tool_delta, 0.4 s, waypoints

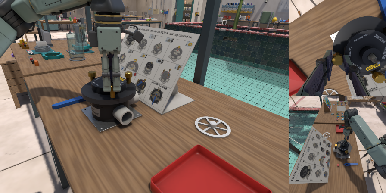R -86 184 447, -1 100 0, -17 0 99, 25. Camera 331, 1 45 89, 100 -3 0

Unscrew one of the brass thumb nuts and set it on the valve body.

R499499500500500396494
